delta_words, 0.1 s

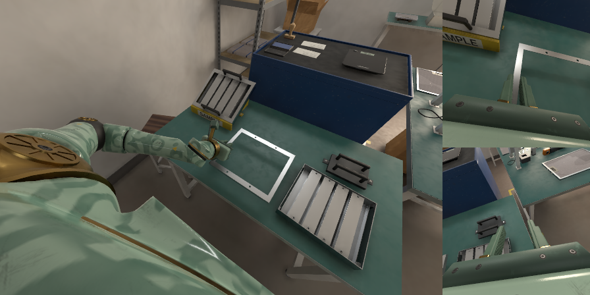R 532 343 95, 57 58 59, 72 0 -70, 46. L 26 510 417, 48 60 65, 80 1 -60, 14. Base. Head 35 52. Camera 573, 0 79 62, 100 0 0

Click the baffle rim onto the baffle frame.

R right 0 close 1 L right 36 up 14 near 26 tipaway 0 close 13 B500500500
